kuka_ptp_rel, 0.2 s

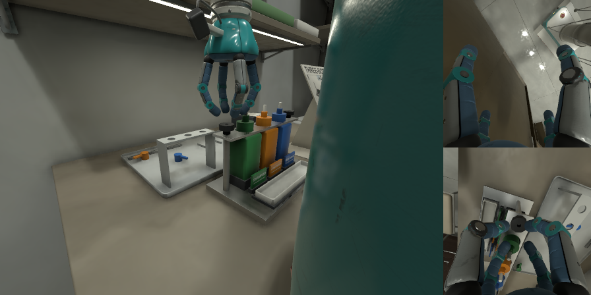R joints 61 105 -48 141 -71 85 -83, 271 -360 177, 0 0 -100, 74 -68 0, 33, tips 0 -23 123, 23 0 123, 0 23 123, -23 0 123. L joints 84 96 -58 114 -66 103 -48, 359 397 278, 0 0 -100, 0 -100 0, 126, tips 0 73 123, 73 0 123, 0 -73 123, -73 0 123. Torso joints 479. Base. Head -60 20. Camera 123 -80 223, 47 -81 -35, -86 -51 0

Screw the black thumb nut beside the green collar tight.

R: PTP_REL {A1 -1.04, A2 -0.26, A3 1.13, A4 -0.06, A5 -0.09, A6 0.17, A7 -23.27}
R: GRIP(32.6)
